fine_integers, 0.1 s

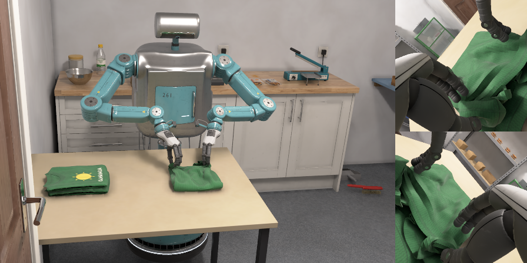R 490 -60 51, 21 7 -97, 92 33 22, 36, tips 15 21 124, 21 72 125, 4 73 125. L 493 80 51, 20 -8 -98, -91 35 -22, 36, tips 15 -21 125, 21 -72 125, 4 -72 125. Base. Camera 2232 -377 856, -91 22 -35, 21 98 5
49016,-6000,5148,17278,24474,2719,3616,1526,2123,12437,2123,7220,12497,400,7256,12489,49260,8007,5139,-16960,24779,-2714,3611,1500,-2099,12474,2093,-7215,12527,393,-7205,12497,0,0,0

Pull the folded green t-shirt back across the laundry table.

49151,-5936,6001,17457,24726,2190,3626,1519,2137,12438,2127,7220,12494,387,7308,12491,49373,8023,5978,-17130,25035,-2215,3654,1512,-2053,12456,2110,-7289,12514,395,-7303,12563,-9,-1,0
